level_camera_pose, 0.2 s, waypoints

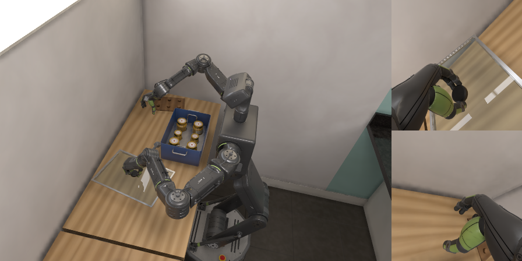R -184 1143 1406, 1 100 1, -73 0 68, 71, tips 15 4 125, 24 90 126, 6 90 126, -10 40 66, -21 39 60. L -205 1191 949, 0 100 -1, 92 -1 -40, 32, tips 15 -23 124, 24 -71 125, 6 -70 125, -10 -42 56, -22 -42 51. Base. Camera 1348, 6 68 73, 100 -9 0
R454786601501600501427500568071t500500500i500500500m500500500r500500500l500500500 L449798487500600499592499460032t500500500i500500500m500500500r500500500l500500500 B500500500

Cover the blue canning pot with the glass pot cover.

R445785609500600502427499568070m500501500 L455793496500600500585500447018t502472491i498514496m500514495l501501501
